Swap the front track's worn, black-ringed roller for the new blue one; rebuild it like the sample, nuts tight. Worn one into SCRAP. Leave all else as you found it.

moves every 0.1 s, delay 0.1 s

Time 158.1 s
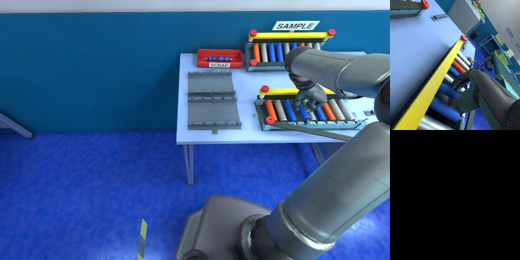C558 R606631352500599488600500501018t515531624i524564625m506564625r490542556l478542551e571537278

R500504499
R500503500
R499501502501500498500
R499500503501499496500
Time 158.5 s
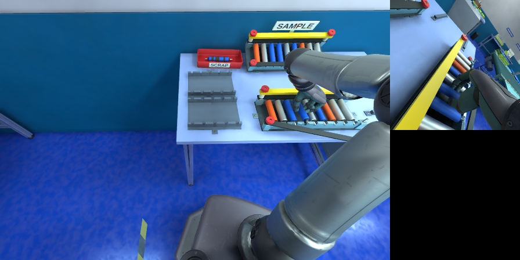C558 R606633352500599488600500501018t515531624i524564625m506564625r490542556l478542551e571538278

R498500504502499494500
R499501503503499492500
R499502501505499491500
R499503498507500491500
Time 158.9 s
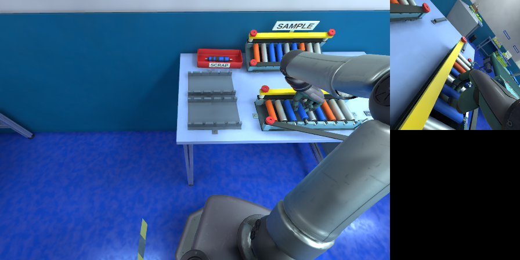C558 R606633354507599491600493502018t515531624i524564625m506564625r490542556l478542551e569538279

R499504497509500494500
R499504497509500497500
R500503497
hold
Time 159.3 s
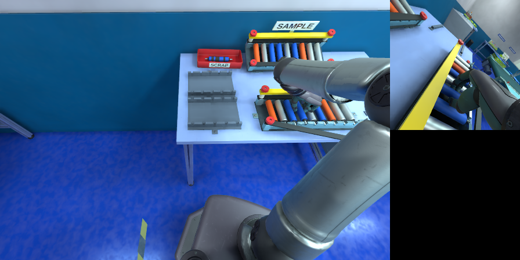C558 R606634354513599498599487501018t515532624i524564625m506564625r490542556l478542551e568537278

hold
hold
hold
R500502498500500500500t500510497i499494498m500495498
Rt500500499i500499500m500499500
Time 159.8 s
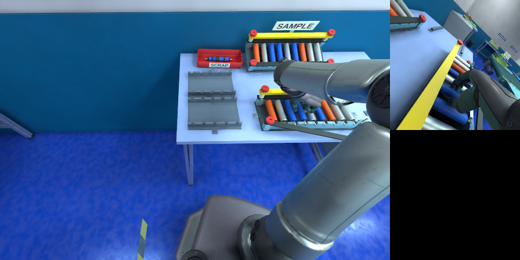C558 R606634354514599501599486501018t515532624i524564625m506564625r490542556l478542551e567536278

Rt500498500i500502500m500502500
hold
R500501499
hold
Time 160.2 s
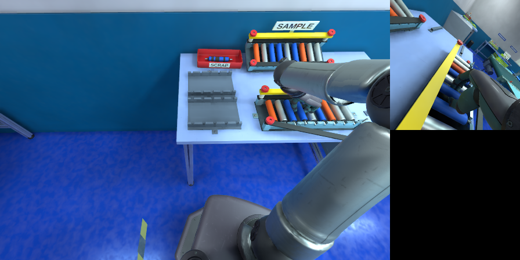C558 R606634354514599502599486501020t516531624i524567625m506566625r490542556l478542551e567536277

R500498499
R500496499500500501500t500497501
R500491499500500503500
R501485499500500506500
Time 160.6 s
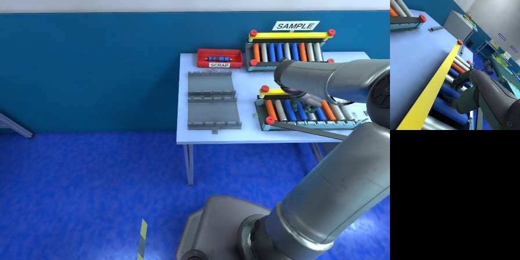C558 R606634354513599501599487501022t515530624i524567625m506567625r490542556l478542551e567536277

R501480499500500509500t500498500
R502479499499500511500i500499500m500499500r500499502l500499501e507496486
R502482499499500510500r500497503l501497503
Rr500499506l500499504
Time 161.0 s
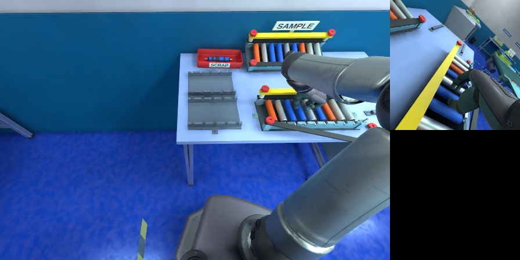C558 R606629354505600501600495501023t515528624i524566625m506567625r490542556l478542551e568535274

Rr500499504l500499503
R500498499r500500503l500501504
Rr500500502l501499504
Rr500500502l501499504
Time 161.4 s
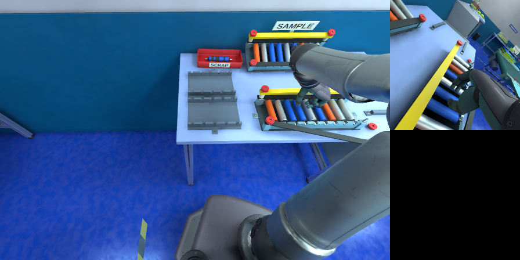C558 R606626354500600500600500501023t515528624i524566625m506566625r490540562l478540556e569534272

Rr500500502
Rr500500502
Rt500496500i500504500m501504500r500500502
R502498498500499500500t500494500i500506500m501506500r500500502
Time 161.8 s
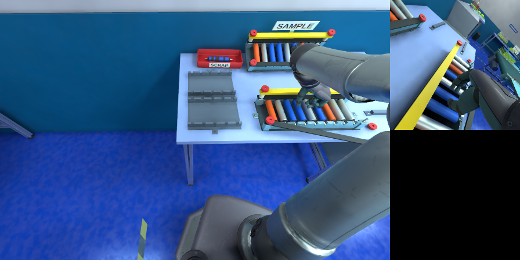C558 R606626354500600500600500501023t515528624i524566625m506566625r490540564l479539559e569534272

R504496496500497500500
R510495491500493500500
R517495486500488500500
R524496482500483500500
